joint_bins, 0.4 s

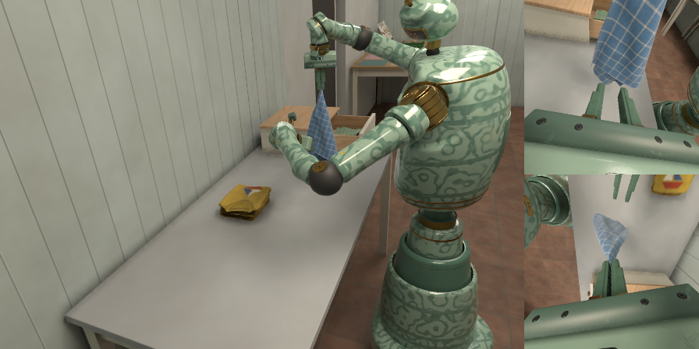R joints 117 16 -81 91 160 -137 21, 435 -47 1208, 3 -6 -100, 94 33 1, 3. L joints 60 43 -60 102 130 -70 -37, 456 62 1008, -8 -84 -53, -99 10 -1, 23. Torso joints 345. Base. Camera -22 1318 1558, 43 -79 -43, -90 -43 -9

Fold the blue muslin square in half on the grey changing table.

130 135 128 143 127 135 100 11 130 121 125 125 127 126 128 54 128 128 128 128
